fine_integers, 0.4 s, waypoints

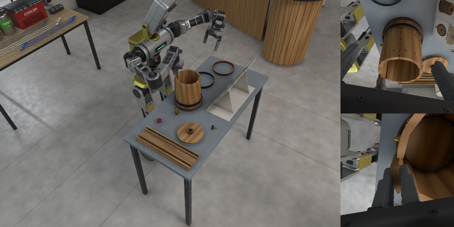R 233 -5 265, -10 15 -98, 92 40 -3, 11. L 336 263 382, -11 -33 -94, 95 -31 0, 110. Base. Camera 1235 -1187 1499, -46 51 -73, 77 63 -6
23337,-539,26493,-16323,-24889,-1039,1107,33635,26287,38185,23520,17098,-4152,11000,0,0,0

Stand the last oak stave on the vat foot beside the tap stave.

23775,-233,26089,-16265,-24862,-1015,31,33615,26275,38195,23508,17093,-4123,11000,-17,-2,2
